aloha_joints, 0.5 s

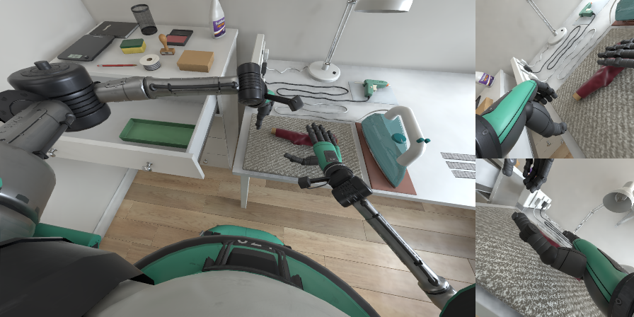R joints -9 41 -21 122 -13 -36 50, 459 -184 29, 43 7 -90, 89 14 44, 94, tips 118 39 41, 26 144 97, 4 153 102, -18 145 97, -40 123 85. L joints 82 32 -89 106 41 -69 66, 515 2 129, 1 1 -100, -96 28 -1, 57, tips 15 -11 125, 21 -83 125, 4 -83 125, -12 -83 122, -28 -86 109. Torso joints 241. Base. Camera 125 13 534, 48 10 -87, 17 -99 -2
[1.435, 0.558, -1.558, 1.852, 0.724, -1.206, 1.148, 0.59, 0.015, -0.011, 0.125, 0.021, -0.083, 0.125, 0.004, -0.083, 0.125, -0.012, -0.083, 0.122, -0.028, -0.086, 0.109, -0.158, 0.718, -0.367, 2.136, -0.235, -0.625, 0.871, 0.98, 0.118, 0.039, 0.041, 0.026, 0.144, 0.097, 0.004, 0.153, 0.102, -0.018, 0.145, 0.097, -0.040, 0.123, 0.085, 0.241, 0.000, 0.000, 0.000]

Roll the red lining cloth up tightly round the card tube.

[1.437, 0.557, -1.556, 1.849, 0.733, -1.206, 1.141, 0.59, 0.015, -0.011, 0.125, 0.021, -0.082, 0.125, 0.004, -0.083, 0.125, -0.012, -0.083, 0.122, -0.027, -0.085, 0.109, 0.051, 0.493, -0.485, 1.876, -0.345, -0.582, 0.833, 0.98, 0.118, 0.039, 0.041, 0.027, 0.143, 0.097, 0.004, 0.153, 0.102, -0.018, 0.145, 0.097, -0.040, 0.123, 0.085, 0.240, 0.000, 0.000, 0.000]
